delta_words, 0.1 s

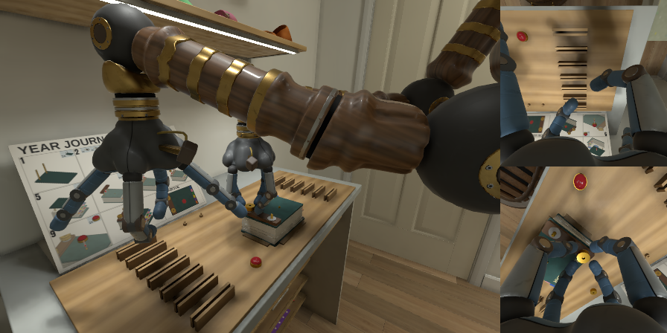R -2 274 545, 1 100 0, -74 0 67, 38, tips 0 -29 179, 29 0 178, 0 29 179, -29 0 178. L -162 212 341, 1 100 -1, 12 -1 -99, 38, tips 0 29 163, 146 0 158, 0 -29 163, -146 0 157. Base. Camera 1168, 0 30 95, 100 1 0

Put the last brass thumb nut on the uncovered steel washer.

R up 2 close 1t500500500i500500500m500500500r500500500 L right 0 close 1t500500500i500500500m500500500r500500500 B500500500
